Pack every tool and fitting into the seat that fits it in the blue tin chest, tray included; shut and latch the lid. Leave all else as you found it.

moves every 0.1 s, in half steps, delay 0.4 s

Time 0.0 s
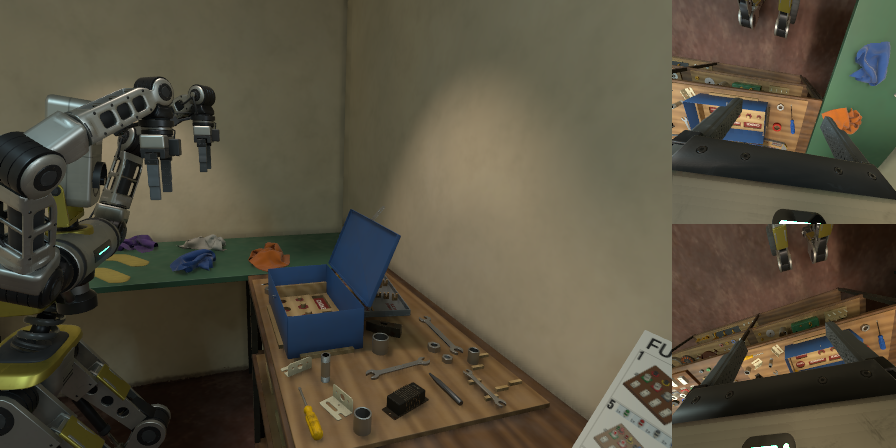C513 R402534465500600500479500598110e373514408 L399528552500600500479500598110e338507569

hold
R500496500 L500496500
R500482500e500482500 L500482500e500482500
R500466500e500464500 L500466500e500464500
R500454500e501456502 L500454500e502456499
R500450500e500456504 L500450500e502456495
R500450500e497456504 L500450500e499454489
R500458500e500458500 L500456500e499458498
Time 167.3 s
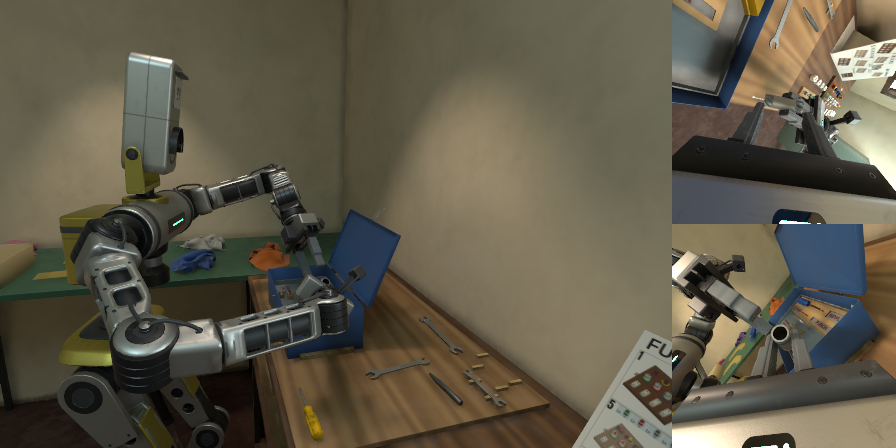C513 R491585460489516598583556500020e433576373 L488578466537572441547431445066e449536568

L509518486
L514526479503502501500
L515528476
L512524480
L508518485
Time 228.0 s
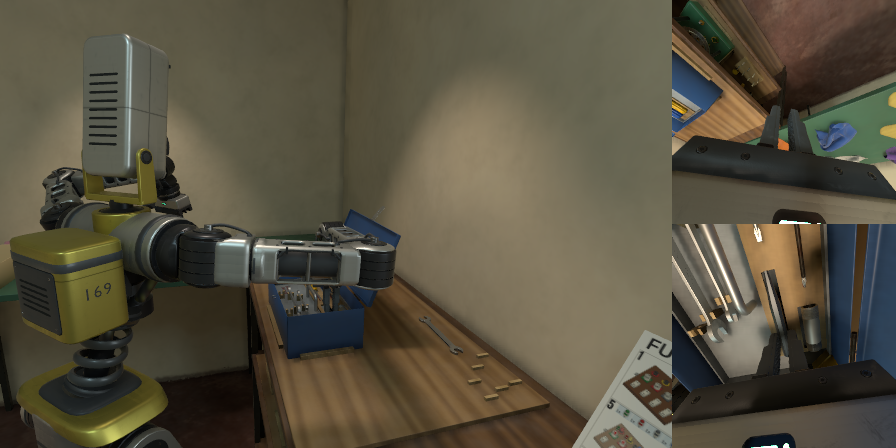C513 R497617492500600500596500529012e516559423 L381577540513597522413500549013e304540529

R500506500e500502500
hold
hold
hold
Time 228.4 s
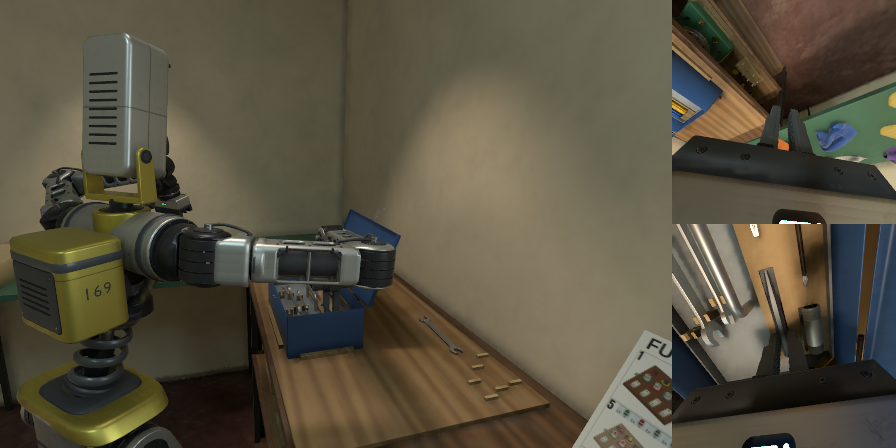C513 R497619492501600499596500528012e516559423 L381577540513597522413500549013e304539529

R500502500498500501510
R500502500498500501507
hold
hold
R500488500502500499500
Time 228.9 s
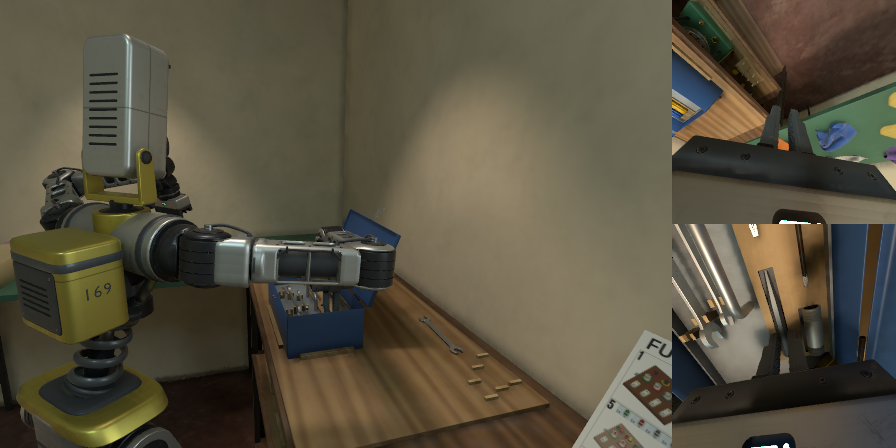C513 R497619492501600499596500528012e516559423 L381577540513597522413500549013e304540529

R501462497
R510438488504504500500
R522424473506506499500
R536432452507508501500
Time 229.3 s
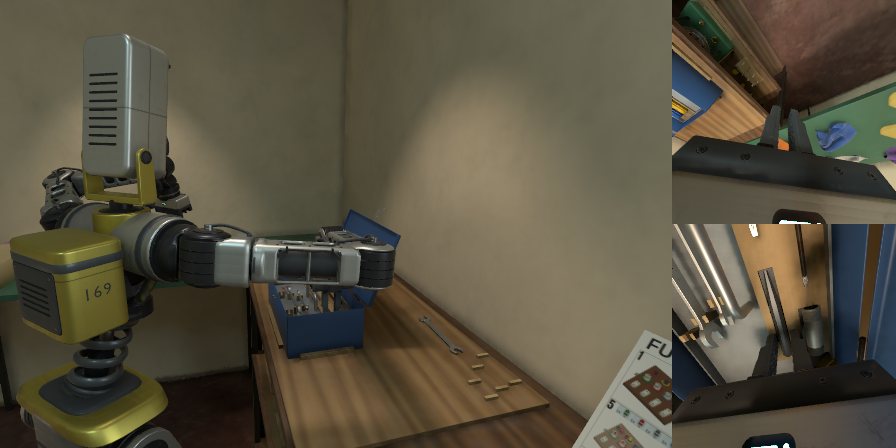C513 R497619492500600499596500528019e516559423 L381577540513597522413500550013e304540529

R547452434507508501500
R555472424507506501500
R557486420505506502500
R560498421505508502500
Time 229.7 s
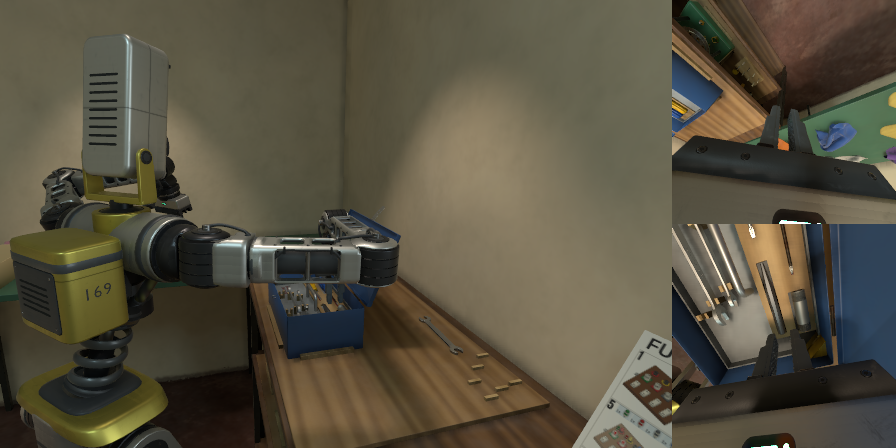C513 R502604486501600504597498524019e517554413 L381577540513597522413500550013e304540529

R564506423507508501500
R567510426507506501500
R572512430505506502500
R575518436505508502500
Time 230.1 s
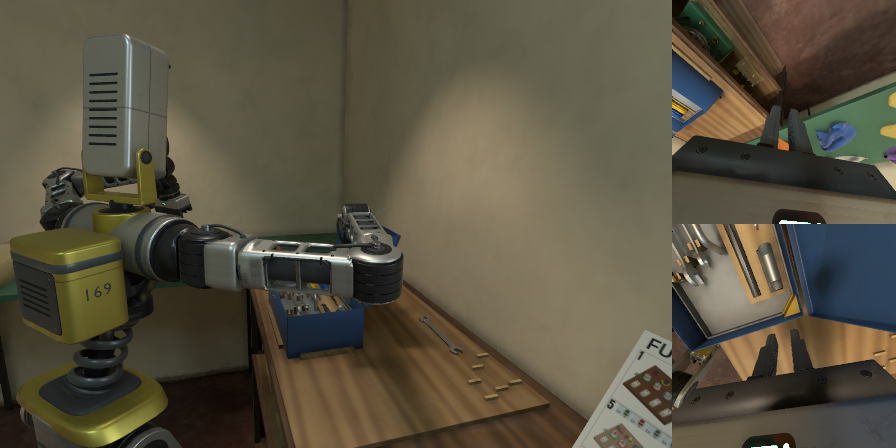C513 R513600471500600508598498520019e515553397 L381577540513597522413500550013e304540529

R576522439507508501500
R578524443507508501500
R580526446507508501500
R582528450507506501500
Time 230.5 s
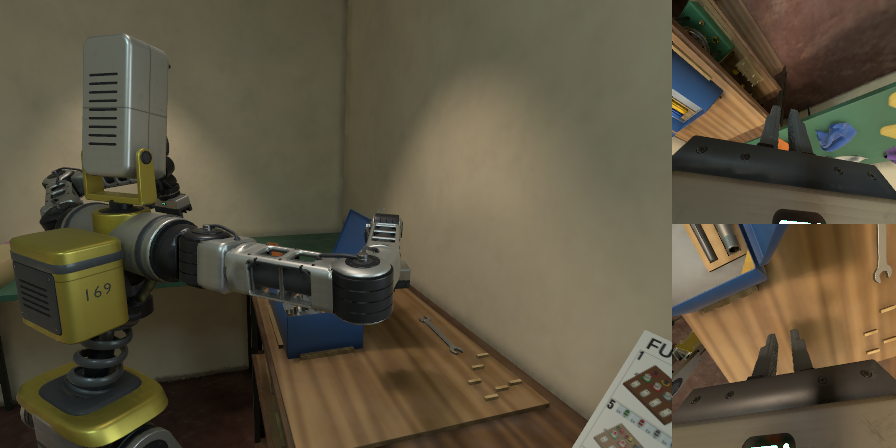C513 R528602455500599514599498514019e509553380 L381577540513597522413500550013e304540529

R583530452504506500500
R584530453505508502500
R583530456507508501500
R572526460506506499500
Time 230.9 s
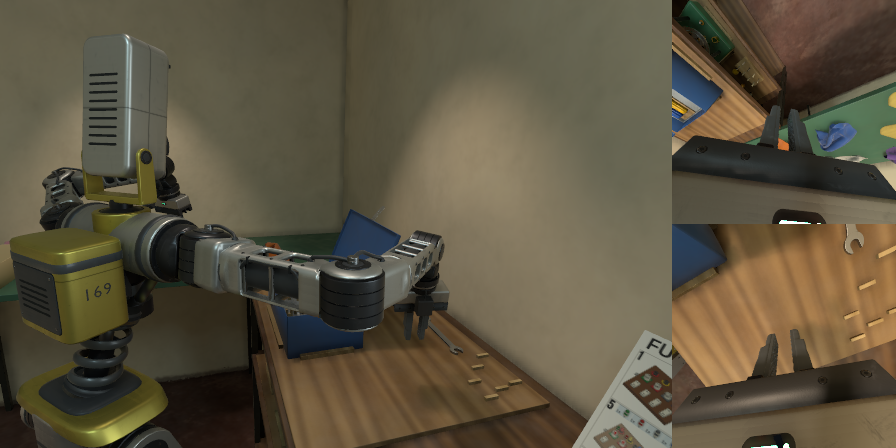C513 R548609441499598520600499508019e505552372 L381577540513597522413500550013e304540529

R554520469504504500500
R535512481503504501500
R514506493
hold
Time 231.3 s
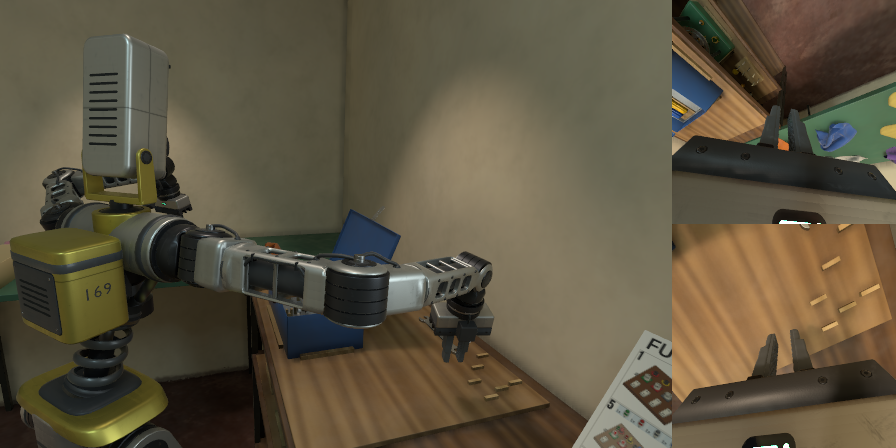C513 R566615431500597525600500503019e507553376 L381577540513597523413500550013e304540529

hold
hold
B500500505
B501500519
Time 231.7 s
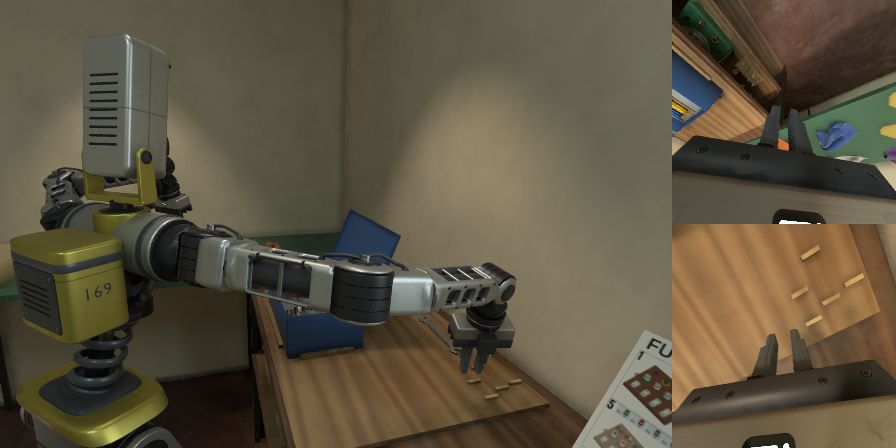C513 R570617428499597526600500501019e508554379 L381577540513597522413500549013e304540529

R499500503 B502500537
R500500504 L498502501 B503500551
R500500504 B504500556
B504500553
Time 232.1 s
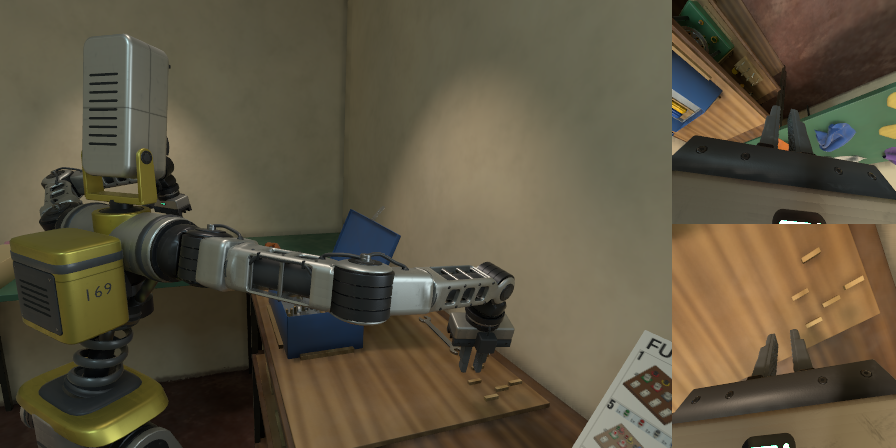C513 R570617431499597526600500502019e509554379 L380577540512597523413500548013e303540528

B503500541
B501500523
R501500497
R502500495 L502498499
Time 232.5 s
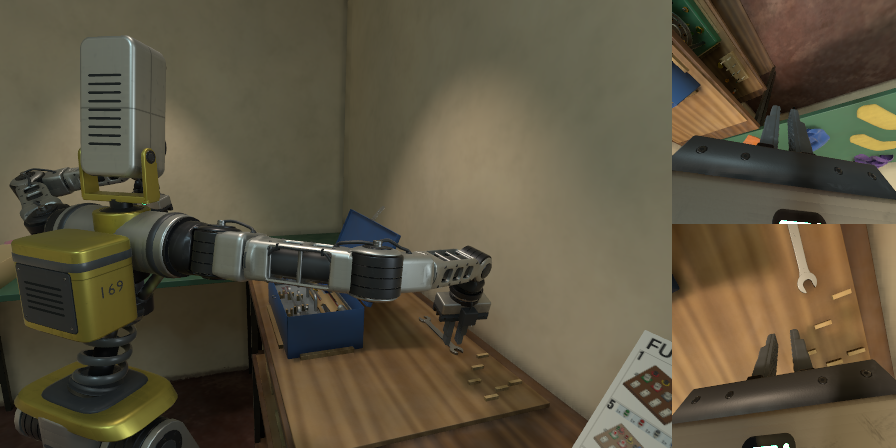C513 R568617460495597526598500517019e515554398 L364577538509597524406500534013e291540516

hold
hold
hold
R510500524503500501516
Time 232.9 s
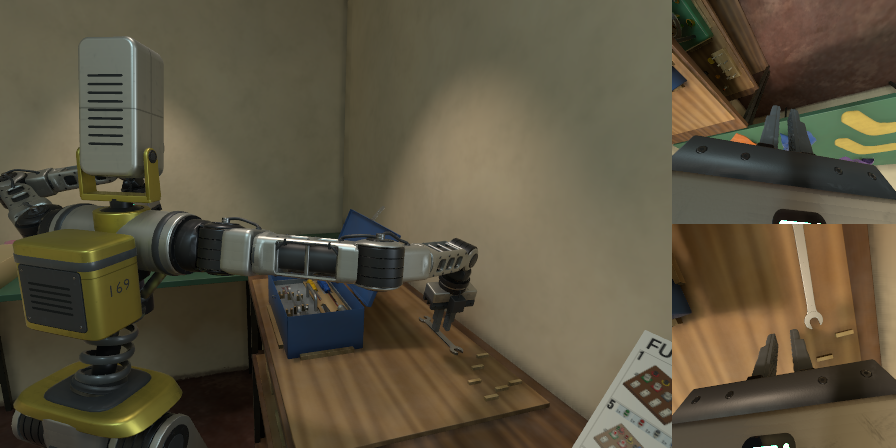C513 R567617471494597525597500523019e518554409 L358577537507597525404500529013e285540509

R524502553508500502500
R532508578513500502500
R537514587513500502500
R529528568512500501500
